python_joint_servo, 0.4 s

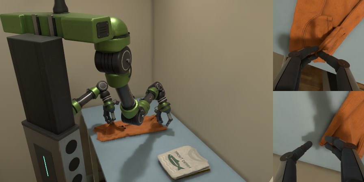R joints -10 19 79 -40 -108 -81, 569 -203 875, 0 -1 -100, 15 99 -1, 33, tips 0 -25 145, 12 25 147, -12 25 147. L joints -11 -9 115 42 -105 98, 376 93 890, -1 0 -100, -25 -97 0, 0, tips 0 5 141, 12 -8 145, -12 -7 144. Torso joints 688. Base. Camera -645 -836 1693, 75 52 -39, 56 -83 -3
right.servo_j([-0.178, 0.340, 1.372, -0.702, -1.884, -1.410])
right.gripper.move(0.033)
right.move_thumb(0.000, -0.025, 0.145)
right.move_index(0.012, 0.025, 0.147)
right.move_middle(-0.012, 0.025, 0.147)
left.servo_j([-0.186, -0.155, 2.013, 0.727, -1.832, 1.713])
left.gripper.move(0.000)
left.move_thumb(0.000, 0.005, 0.141)
left.move_index(0.012, -0.008, 0.145)
left.move_middle(-0.012, -0.007, 0.144)
torso.move(0.688)
base.move(0.000, 0.000, 0.000)

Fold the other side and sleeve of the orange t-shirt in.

right.servo_j([-0.208, 0.334, 1.368, -0.688, -1.903, -1.363])
right.move_thumb(0.000, -0.026, 0.146)
left.servo_j([-0.122, -0.146, 1.935, 0.721, -1.815, 1.632])
left.move_thumb(0.000, -0.011, 0.131)
left.move_index(0.012, 0.008, 0.137)
left.move_middle(-0.012, 0.008, 0.137)
